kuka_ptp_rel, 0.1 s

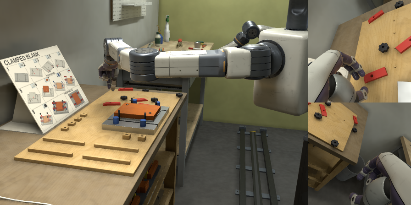R joints 82 72 -72 123 75 -65 30, 505 -248 161, 4 3 -100, 91 41 5, 17, tips 15 25 124, 15 69 125, 6 43 74, -10 41 66, -22 39 59. L joints 85 46 -82 71 86 -55 -2, 709 284 105, 1 -1 -100, -90 44 -1, 21, tips 16 -32 122, 23 -67 124, 6 -68 124, -10 -41 65, -21 -39 59. Torso joints 665. Base. Camera -495 1221 494, 68 -68 -29, -70 -71 3

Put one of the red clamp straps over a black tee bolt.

R: GRIP(16.5)
L: PTP_REL {A1 -0.52, A2 -2.31, A3 0.91, A4 -3.93, A5 1.87, A6 -0.78, A7 -4.94}
L: GRIP(32.9)
